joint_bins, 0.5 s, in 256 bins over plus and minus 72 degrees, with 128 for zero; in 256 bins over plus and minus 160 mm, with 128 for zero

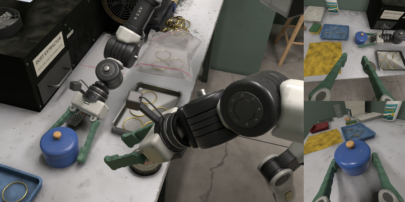R joints -55 137 44 78 18 -4 -79, 836 -315 21, 77 44 -45, 50 -87 0, 117. L joints 143 10 -110 81 -34 4 114, 746 -93 205, 40 -57 -72, -82 -57 0, 50. Torso joints 306. Camera 895 317 751, -34 -64 -68, -89 46 1

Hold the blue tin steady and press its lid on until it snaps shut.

133 122 126 137 127 126 125 243 128 128 128 128 128 128 128 102 128
